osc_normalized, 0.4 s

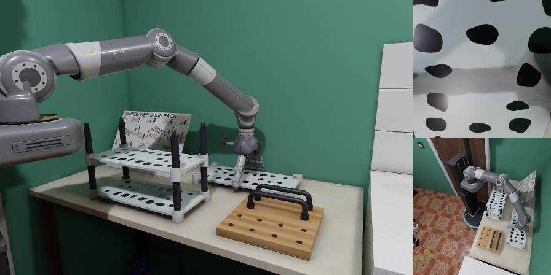R 750 -132 25, 0 0 -100, 96 29 0, 152, tips 0 -104 169, 30 101 171, 0 101 172, -30 101 172. Camera -94 -797 410, 67 71 -20, 72 -69 -2

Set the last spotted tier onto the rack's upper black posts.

[-0.037, -0.007, 0.337, 0.000, 0.002, 0.014, -1.00, 0.000, 0.000, 0.000, 0.000, 0.000, 0.000, 0.000, 0.000, 0.000, 0.000, 0.000, 0.000]
